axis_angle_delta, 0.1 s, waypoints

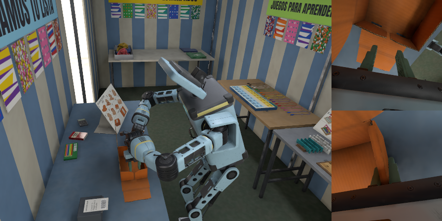R 520 -129 19, 38 1 -93, 7 -100 2, 9. L 476 134 111, 0 1 -100, -97 -25 0, 41. Base. Camera 509 1204 1041, -16 -87 -46, -99 17 4

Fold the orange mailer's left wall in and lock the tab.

right position: 0.3 -0.2 -1.1; rotation: -0.80 -0.59 -0.15 2.1; gripper: 0.1
left position: -0.5 4.4 -0.5; rotation: 0.07 -0.02 1.00 12.4; gripper: 0.0
base: 0.0 0.0 0.0
